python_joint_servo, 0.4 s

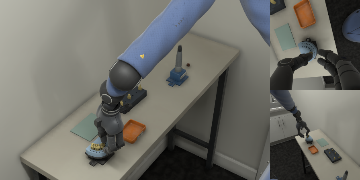R joints 134 -5 -122 109 -49 21 29, 646 189 100, 20 -3 -98, -97 12 -21, 14, tips 0 -19 176, 15 18 178, -15 19 179. Torso joints 571. Base. Camera -181 795 1126, 59 -52 -62, -67 -75 0
arm.servo_j([2.346, -0.090, -2.132, 1.904, -0.853, 0.364, 0.507])
arm.gripper.move(0.014)
arm.move_thumb(0.000, -0.019, 0.176)
arm.move_index(0.015, 0.018, 0.178)
arm.move_middle(-0.015, 0.019, 0.179)
torso.move(0.571)
base.move(0.000, 0.000, 0.000)

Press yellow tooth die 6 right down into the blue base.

arm.servo_j([2.328, -0.095, -2.139, 1.906, -0.850, 0.342, 0.511])
arm.gripper.move(0.016)
arm.move_thumb(0.000, -0.020, 0.177)
arm.move_middle(-0.015, 0.019, 0.178)
